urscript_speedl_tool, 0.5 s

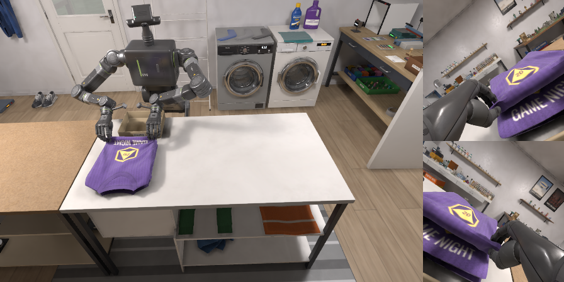R -589 847 1018, 9 87 -49, 3 -49 -87, 4, tips 14 42 122, 22 60 126, 4 61 126, -13 53 122, -27 55 109. L -359 847 1025, -5 87 -49, -3 49 87, 2, tips 20 -41 123, 22 -59 126, 4 -57 125, -13 -53 122, -28 -54 109. Base. Camera 925, -2 65 76, 100 3 0

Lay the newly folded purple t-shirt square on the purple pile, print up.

speedl(in_tool([0.001, -0.032, 0.008, -0.08, 0.00, 0.00]), a=5) # right
rq_move(254) # right
set_thumb([0.000, 0.000, 0.000]) # right
set_index([0.000, 0.000, 0.000]) # right
set_middle([0.000, 0.000, 0.000]) # right
set_ring([0.000, 0.000, 0.000]) # right
set_little([0.000, 0.000, 0.000]) # right
speedl(in_tool([-0.002, 0.031, 0.009, 0.09, 0.00, 0.00]), a=5) # left
rq_move(254) # left
set_thumb([0.000, 0.000, 0.000]) # left
set_index([0.000, 0.000, 0.000]) # left
set_middle([0.000, 0.000, 0.000]) # left
set_ring([0.000, 0.000, 0.000]) # left
set_little([0.000, 0.000, 0.000]) # left
set_base([0.000, 0.000, 0.000])
